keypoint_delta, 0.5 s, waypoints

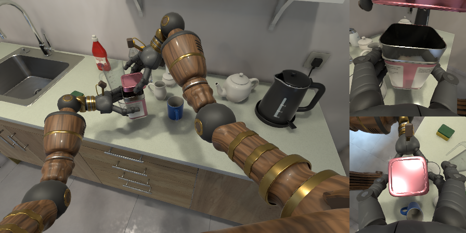R -149 416 550, -61 77 -18, -30 -1 95, 82, tips 0 -50 145, 23 77 145, 0 50 147, -23 77 145. L -171 520 549, 92 22 31, 32 0 -95, 74, tips 0 50 145, 23 -43 146, 0 -43 146, -23 -43 146. Camera 679, 0 75 67, 100 0 0

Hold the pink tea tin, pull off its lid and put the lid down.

R559529491485497522502495497t500534494i500500500m500448486r500500500 L506524474495500532494501500t500465494i500520497m500520497r500520497
